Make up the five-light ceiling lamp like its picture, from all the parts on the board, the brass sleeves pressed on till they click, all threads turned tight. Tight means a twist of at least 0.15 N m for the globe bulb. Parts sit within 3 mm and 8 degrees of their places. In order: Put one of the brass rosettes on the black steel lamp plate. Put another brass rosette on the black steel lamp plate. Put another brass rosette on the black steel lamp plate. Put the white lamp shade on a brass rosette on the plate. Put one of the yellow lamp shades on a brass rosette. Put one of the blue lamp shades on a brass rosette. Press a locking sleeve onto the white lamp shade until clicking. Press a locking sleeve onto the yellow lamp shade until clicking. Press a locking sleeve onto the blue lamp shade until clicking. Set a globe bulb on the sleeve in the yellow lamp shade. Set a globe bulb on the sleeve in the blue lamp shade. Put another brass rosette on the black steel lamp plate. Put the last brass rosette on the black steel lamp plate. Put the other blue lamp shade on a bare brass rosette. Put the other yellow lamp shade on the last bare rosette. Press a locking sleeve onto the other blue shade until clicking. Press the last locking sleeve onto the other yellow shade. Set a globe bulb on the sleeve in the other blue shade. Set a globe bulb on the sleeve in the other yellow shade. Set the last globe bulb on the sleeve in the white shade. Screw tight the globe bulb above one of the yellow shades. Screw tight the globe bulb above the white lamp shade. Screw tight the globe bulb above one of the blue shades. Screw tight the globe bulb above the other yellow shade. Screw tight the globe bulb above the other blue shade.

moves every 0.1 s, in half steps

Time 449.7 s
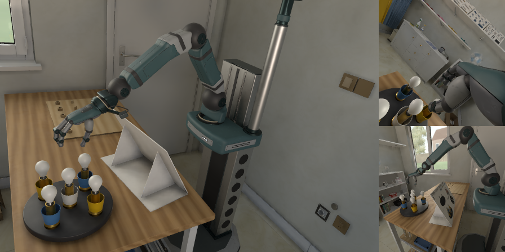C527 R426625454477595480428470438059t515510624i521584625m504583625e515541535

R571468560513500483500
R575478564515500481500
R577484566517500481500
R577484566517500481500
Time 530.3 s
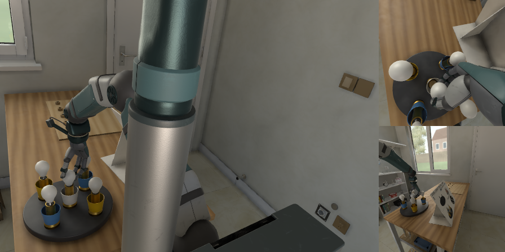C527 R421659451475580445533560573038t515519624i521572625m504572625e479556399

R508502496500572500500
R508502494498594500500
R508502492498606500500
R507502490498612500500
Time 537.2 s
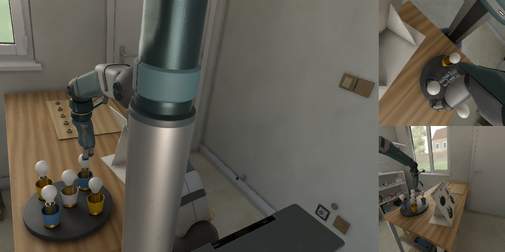C527 R428643473471580552539560430047t515517625i521578626m504580625e481554399

R500554500i500502500
R500552500
R498544502
R498530506
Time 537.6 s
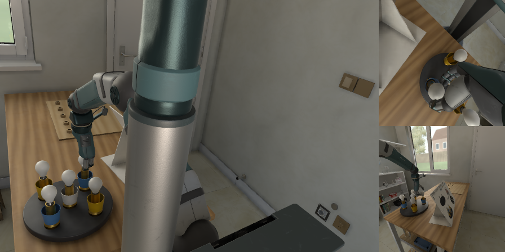C527 R428654473471580552539560430052t515514624i521580626m504580625e479557401

R498518506
hold
hold
hold
hold
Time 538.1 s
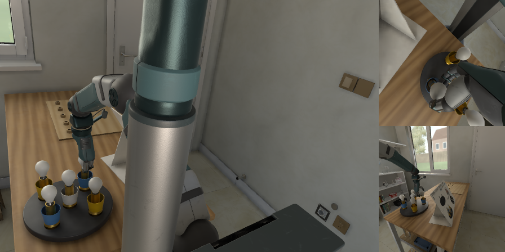C527 R427656474471580553539560430052t515514624i521580626m504580625e479559402

Rt500505500i500495500m500495500
hold
Rt500505500i500495500m500495500
Rt500505500i500494500m500495500
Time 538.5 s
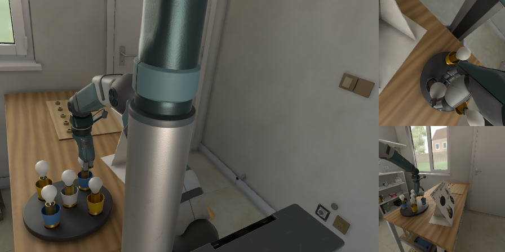C527 R427656474471580553539560430043t515517625i521575626m504575625e479559402

Rt500499500i500494500m500495500
Ri500499500m500495500
Rt500504499i500498499m500500499
Rt501511499i500495499m500500499
Rt501514498i500492498m500498499
Rt501511499i500493499
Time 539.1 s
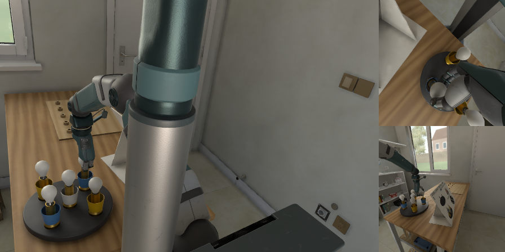C527 R427656474471580553539560430039t515519624i521573625m504573625e479559402

R500500500500502500500
R498504500500514500500i499493499
R496506500500530500500t501511498i499492499m500497499
R494506498500556500500
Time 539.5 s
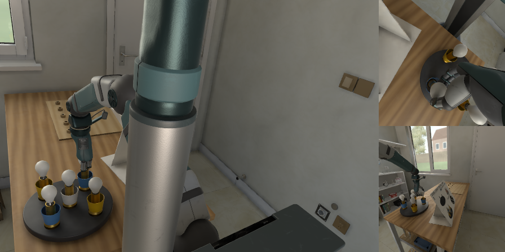C527 R427656474480580557527560425039t515519625i521573625m504572625e478559403

R492506498500582500500t501513497i500491498m500496499
R488506499500600500500t501514497
R488504501500610500500
R488504505500614500500t503514498m500497500
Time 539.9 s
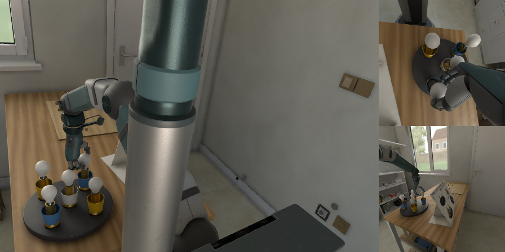C527 R427657473523580555470560426039t514518624i522572625m504572625e474564404

R488504507500614500500
R489504509502614500500
R493504512502614500500
R495504512500614500500
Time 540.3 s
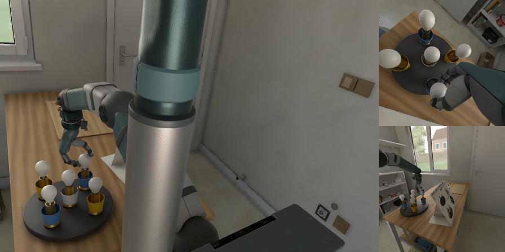C527 R426657474557580520425560473039t515518624i522572625m504572625e472572409

R499504512500614500500
R501504514500614500500
R503504512500614500500
R507504512500614500500
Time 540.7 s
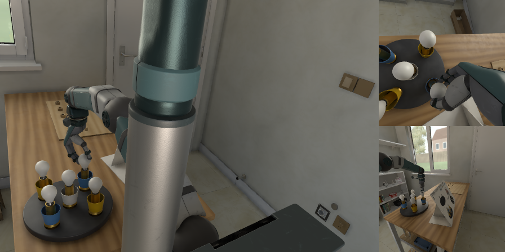C527 R426657475553580471430560538039t514518624i522572625m504572625e472578413

R509504511500614500500
R510504509500614500500
R512504507500614500500
R514504503500614500500
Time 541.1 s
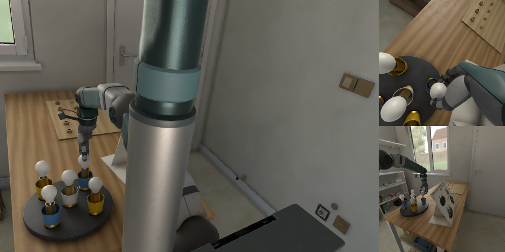C527 R426657475514580442481560578039t515518624i522572625m504572625e476575414

R514504501500614500500
R514504499500614500500
R512504495500614500500
R510504493500614500500
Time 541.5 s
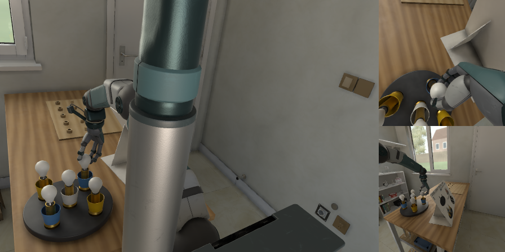C527 R427657475466580451545560566038t515518624i522572625m504572625e480567411

R511504491498614500500
R507506488498614500500
R505506486498614500500
R503504486498612500500t504515498i498493499
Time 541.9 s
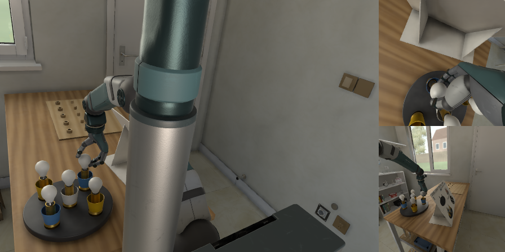C527 R428657475440580493579560511038t515518624i522572625m504572625e482560407

R499504486498610500500
R497504488498604500500
R495504490500594500500
R494504494500570500500t501514497m501497499
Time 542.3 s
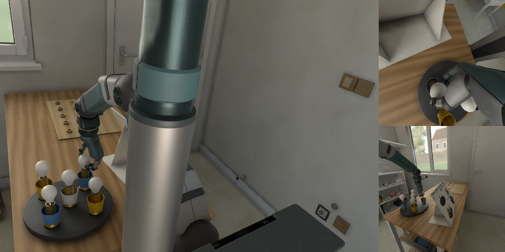C527 R428657474450579534566561456038t517519625i521572625m504572625e481558403

R496504496500544500500
R498504500500522500500
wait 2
R498504502500500500500t501511498i500494499m500498499
Rt500504500i500498500m500499500
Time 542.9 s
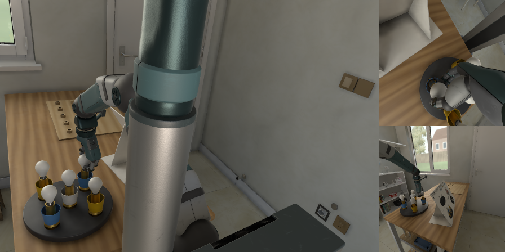C527 R428657474455580541559560446039t516518624i521572625m504572625e480558403

Rt500499500i500501500m500501500
Rt500497500i500503500m500503500
Rt500495500i500505500m500506500
R500500500t500495500i500507500m500508500
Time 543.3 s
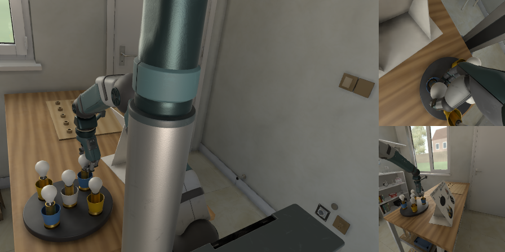C527 R427658474455580541559560446045t516515624i521575625m504575625e480559403

Rt500497500m500506500
Ri500503500m500503500
R500500500500498500500t500501500
R502498502500486500500
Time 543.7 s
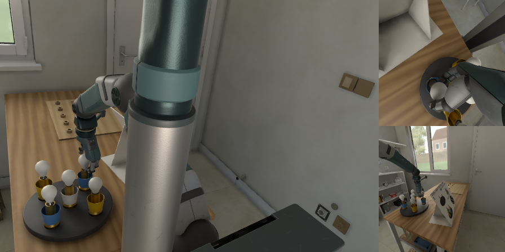C527 R427658474455580541559560447053t515513624i521580625m504581625e480558403

R502496504500470500500
R504496506500444500500
R504498508500420500500
R501498510500402500500
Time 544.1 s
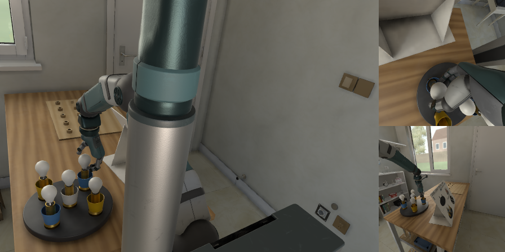C527 R428657474443580520575560473052t515513624i521580625m504581625e481558404

R499500512500392500500
R499500512500388500500
R495500512500386500500
R493500510500386500500
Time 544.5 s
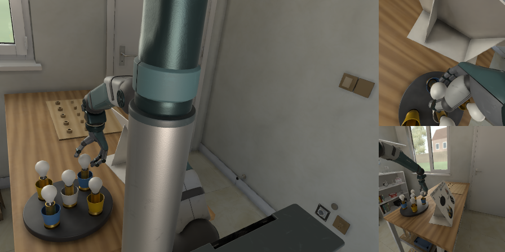C527 R427657475447580472571560537052t515513624i521580625m504581625e482562408

R492502508500386500500
R490500505500388500500
R488500503502388500500
R486500501502386502500
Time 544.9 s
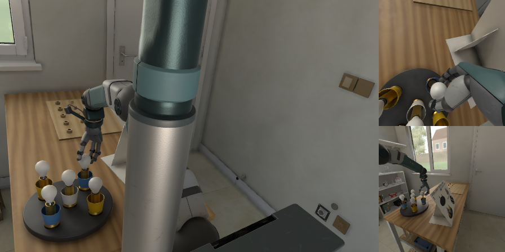C527 R426657475485580442520560577052t515513624i521580625m504581625e479570412

R488500499500388500500
R490500497500388500500
R490500493500388500500
R490500491500388500500
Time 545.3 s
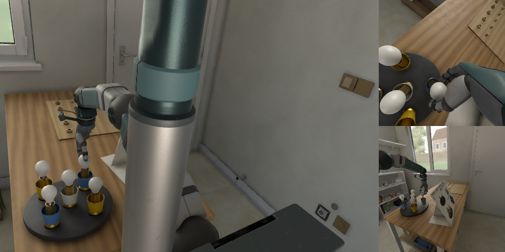C527 R426657475533580450456560567052t515513624i521580625m504581625e475576414

R493500490500388500500
R495500488500388500500
R497500488500386500500
R501500488500386500500
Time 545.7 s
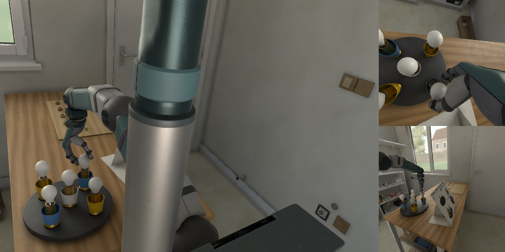C527 R426657474559580491421560512052t515513624i521580625m504581625e472576412

R503500488500388500500
R507498488500388500500
R509498490500388500500
R509500490500388500500
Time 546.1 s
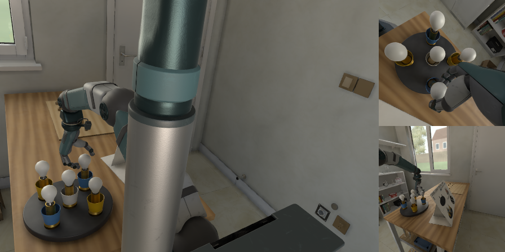C527 R426657474546580539438560450052t515513624i521580625m504581625e472569407

R510500493500388498500
R512500497500388498500
R512500499500388498500
R512500501500394500500
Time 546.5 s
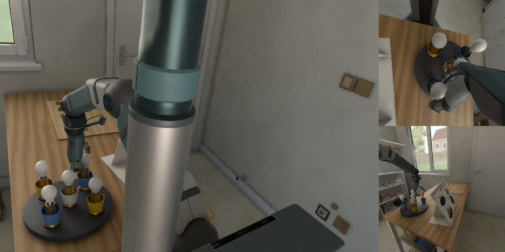C527 R427657474503580561496561421052t515513624i521580625m504581625e476562403

R510498503500406500500
R506500502500432500500
R504500502498458498500
R502500502498480500500
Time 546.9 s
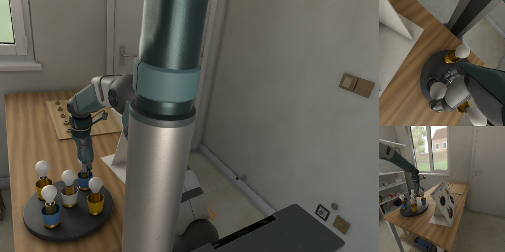C527 R427657474472580554537560429052t515513624i521580625m504581625e478559403

R502500502500494500500
R500500500
hold
Rt500505500i500495500m500495500
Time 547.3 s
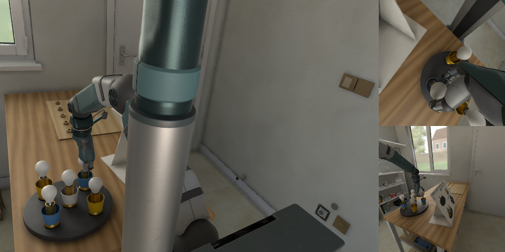C527 R427657474471580553539560430052t515513624i521580625m504581625e478559403

hold
Rt500505500i500495500
Rt500504500i500495500m500496500
Rt500504500i500495500m500496500
Rt500499500i500501500m500496500
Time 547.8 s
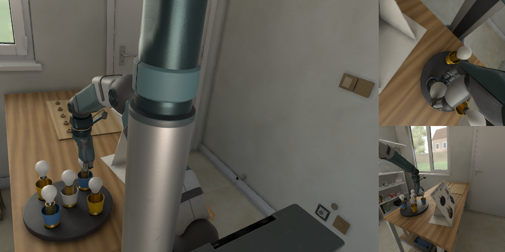C527 R427657474471580553539560430041t516518625i521575626m504573625e478559403

Ri500501500m500499501
Rt500506499i500496499m500499500
Rt500511498i500492499m500498499
Rt500515497i500490498m500496498
R500500500500502500500t500511498i500492499
R500500498500512500500t500511498m500496499
R498500498500528500500i499492499
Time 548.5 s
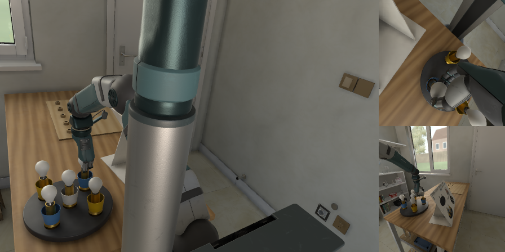C527 R427657474473580554536560429039t515519624i522573625m504573625e478559403

R494500498500556500500t501512498
R490502497500582500500t502513498i499491498
R488502499502600500500
R488502501502608500500
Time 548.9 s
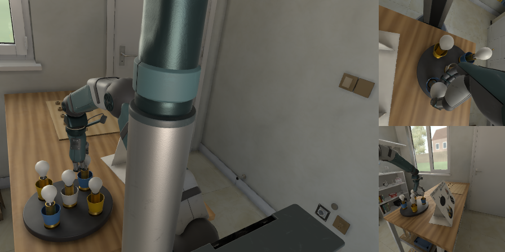C527 R427657474505580560493560420039t514519624i521573625m504572625e475563404

R488502503502612500500
R488502505500614500500
R490502507500614500500
R491502512502614500500
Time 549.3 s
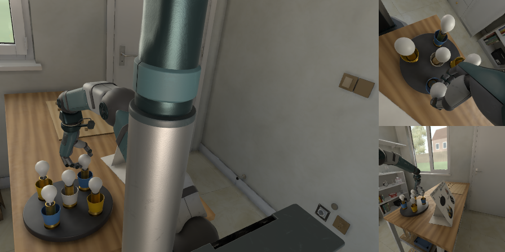C527 R426657474548580536437560452039t515519624i521573625m504572625e472571408

R495502512502612500500
R497502512502612500500t503514498
R499500514502612500500
R503500514500614500500
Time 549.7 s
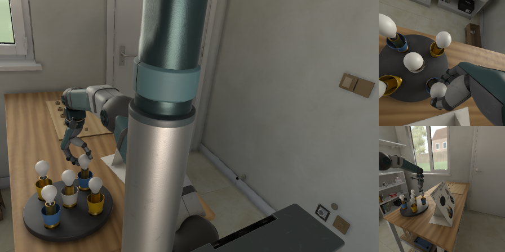C527 R426657474559580489422560515039t515519624i521573625m504572625e472577412

R505502512500612500500
R507502510502612500500
R510502509502612500500
R510502507500612500500
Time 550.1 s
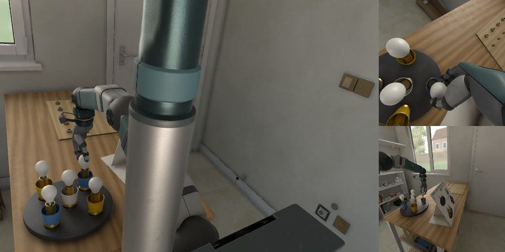C527 R426658475531580449458560568038t516519624i521573625m504572625e475577414

R512502505500614500500
R512502501500614500500
R512502499500612500500
R512502497500612500500
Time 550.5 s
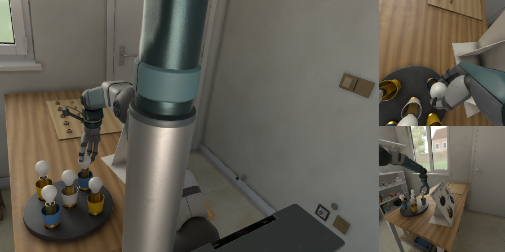C527 R427658475483580443523560577038t515519624i521573625m504572625e479569412

R510502495500614500500
R508502492500612500500
R507502490500612500500
R505502488498612500500
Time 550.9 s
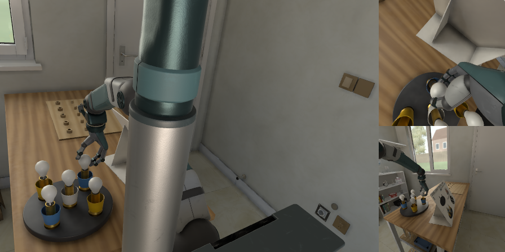C527 R427658475445580475572560535038t515519624i521573625m504572625e482562408

R503502488498612500500
R501502488498612500500
R497502488498606500500
R497502490500594500500
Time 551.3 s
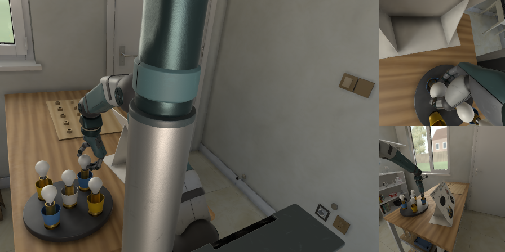C527 R428658474444580522574560471038t516519625i521573625m504572625e481558404

R496502494500570500500
R496500496500542500500
R498500500498520500500
hold
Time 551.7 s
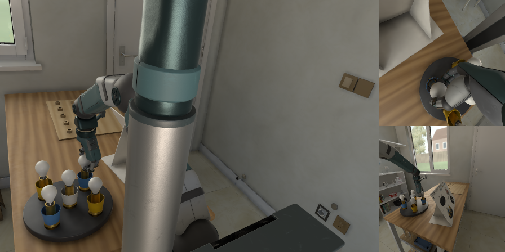C527 R428658474455580540559560447038t516519625i521573625m504572625e480559403

hold
Rt501511498i499494499m500498500
Rt500504500i500498500m500499500
Rt500499500i500501500m500501500
Rt500497500i500503500m500503500
Rt500495500i500505500m500505500
Rt500494500i500507500m500507500
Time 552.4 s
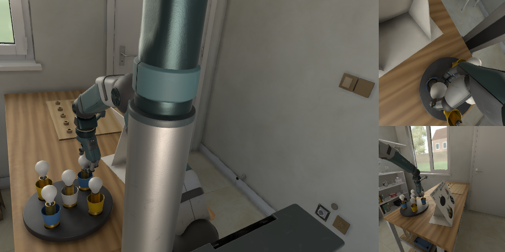C527 R427658474455580540559560446047t515515625i521577625m504576625e480559403

R500500500t500497500i500504500
hold
R500500500500498500500
R502500502500488500500
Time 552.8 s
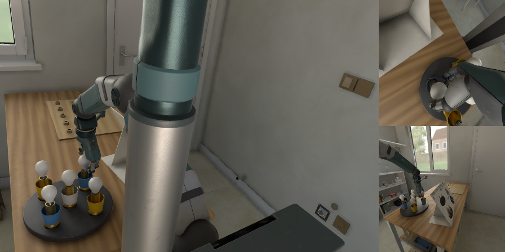C527 R427658474455580540560560447052t515513625i521580625m504580625e480559403

R502498502500472500500
R504498506500444500500
R504498508500418500500
R501500512500400500500
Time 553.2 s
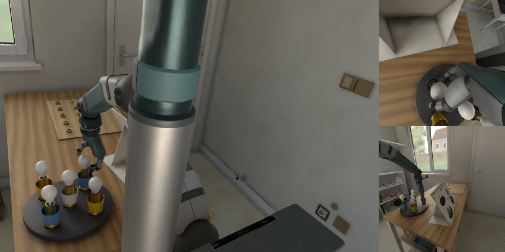C527 R427658475442580515578560481052t515513625i521580625m504580625e481559404

R499500512500392500500
R499500512500388500500
R495500510500386500500
R493500510502388500500
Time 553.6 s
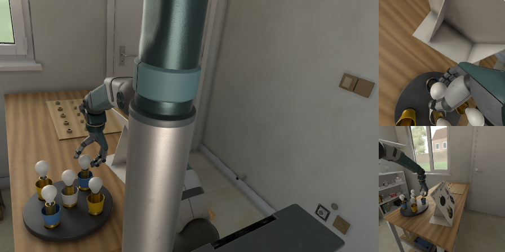C527 R427658475450580466567560544052t515513625i521580625m504580625e482563408

R491500510502388502500
R490500505500388500500
R488500503500388500500
R486500501500388500500
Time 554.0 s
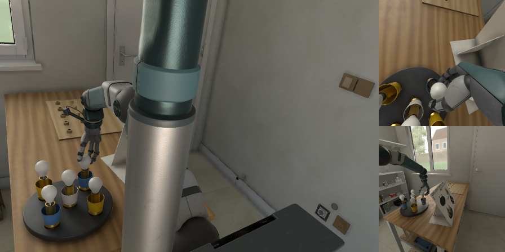C527 R426658475491580440512560579052t515513625i521580625m504580625e479570413

R488500499500386500500
R488500495500386500500
R490500493500388500500
R490500491500388500500
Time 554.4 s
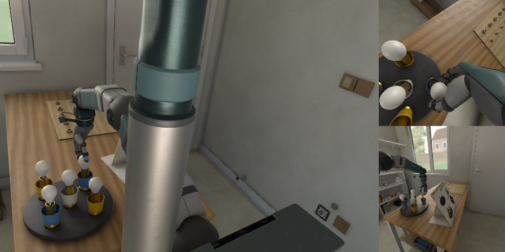C527 R426658475538580453450560562052t515513625i521580625m504580625e475577414

R492500492500388500500
R495500488500386500500
R499500486500386500500
R501500488500388500500
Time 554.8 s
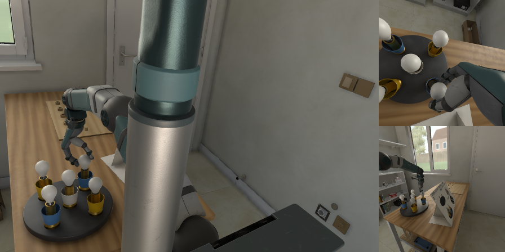C527 R426658474560580497420560504052t515513625i521580625m504580625e472577412

R503500488500388500500
R505500488500388500500
R509498490500388500500
R510498493500388500500
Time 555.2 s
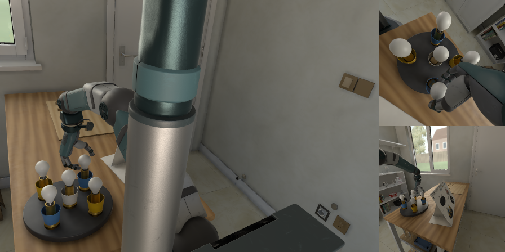C527 R426658474542580543443560444052t515513625i521580625m504580625e472570407

R510500493500386500500
R512500495500386500500
R512500499500388498500
R512500503500396498500
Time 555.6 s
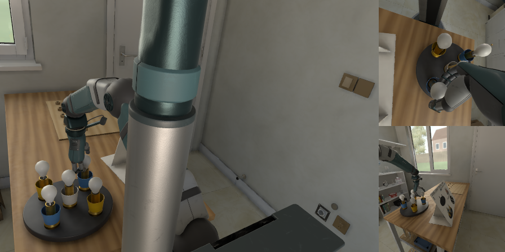C527 R427658474497580560504561420052t515513625i521580625m504580625e476562404

R510500503500408500500
R506500502500432500500
R504498502500456500500
R502500502500480500500
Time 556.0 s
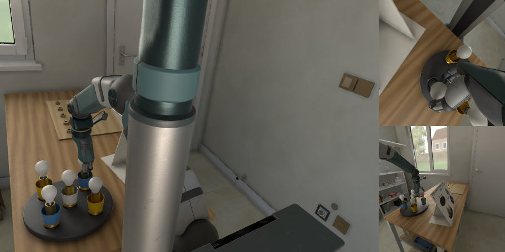C527 R427658474471579553538561430052t515513625i521580625m504580625e478559403

R502500500500494500500
hold
hold
Rt500506499i500495500m501495500
hold
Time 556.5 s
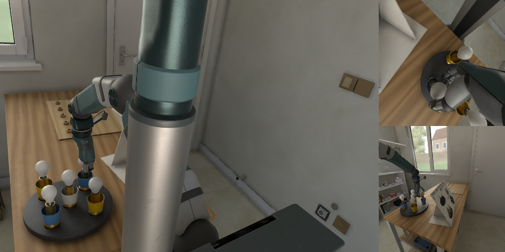C527 R427658474471579553538561430051t515514624i521579625m504579625e478559403

Rt500506500i500495500
Rt500504500i500495500m500496500
Rt500498500m500496500
Ri500501500m500496500
Rt500501500i500499500m500501500
Rt500507500i500496500m500499500
